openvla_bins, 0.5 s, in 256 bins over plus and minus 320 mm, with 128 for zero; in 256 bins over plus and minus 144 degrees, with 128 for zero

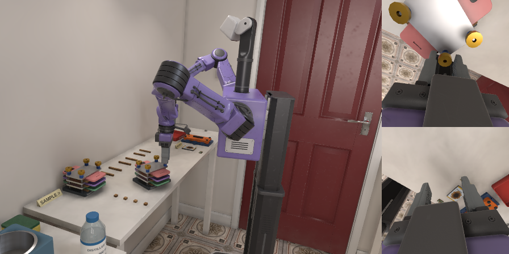R -117 -12 1508, -6 96 27, -50 -26 83, 60. L -110 138 1195, -6 96 26, 6 -26 96, 34. Base. Camera 566, 6 -96 -27

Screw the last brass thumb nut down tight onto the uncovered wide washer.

128 128 128 128 128 128 161 128 128 128 130 101 121 91 128 128 128
